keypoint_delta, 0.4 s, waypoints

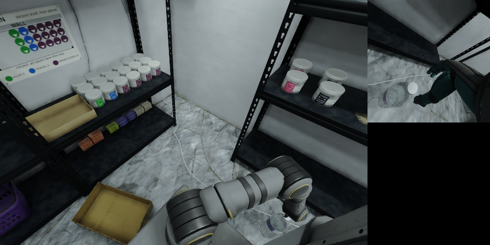R 515 880 236, 0 100 0, 97 0 22, 62, tips 13 2 104, 17 76 105, 3 77 105. Base. Head -48 47. Camera 1244, 0 73 69, 100 0 0

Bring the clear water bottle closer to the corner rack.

R501567504495500498504500500i500500500m500500500 B500500500 E500500
